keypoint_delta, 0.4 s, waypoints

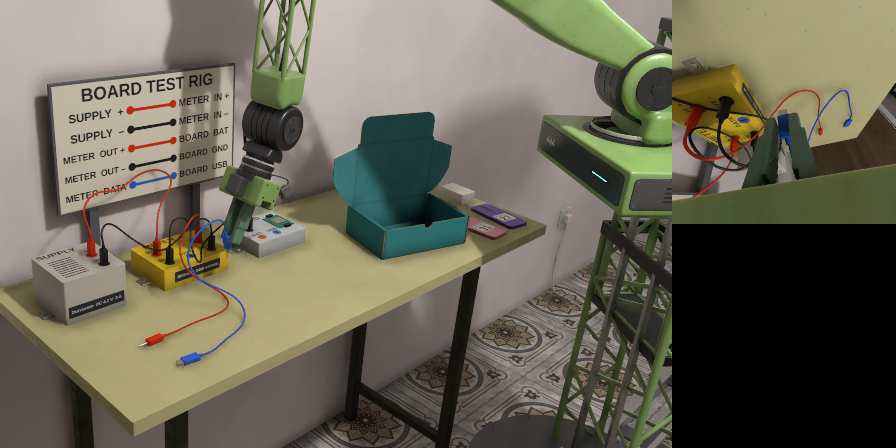R -156 611 1273, -28 90 -33, 74 -2 -68, 14. Base. Camera 1502, 3 40 92, 100 -8 0

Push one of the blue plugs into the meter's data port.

R455527526487481470466482488 B500500500
